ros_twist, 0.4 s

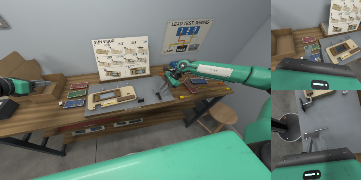R 524 -292 77, -1 47 -88, 100 0 -2, 26. L 557 364 240, 73 -34 -59, -42 -91 -1, 30. Base. Head -12 48. Camera 131 -16 563, 65 -14 -74, -20 -98 0

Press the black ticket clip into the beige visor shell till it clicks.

right_twist: {linear: {x: 0.004, y: 0.047, z: -0.027}, angular: {x: 0.00, y: -0.01, z: 0.01}}
right_gripper: {position: 0.026}
left_twist: {linear: {x: 0.000, y: 0.000, z: 0.000}, angular: {x: 0.00, y: 0.00, z: 0.00}}
left_gripper: {position: 0.030}
cmd_vel: {linear: {x: 0.000, y: 0.000}, angular: {z: 0.000}}
head: {pan: 0.00, tilt: 0.00}
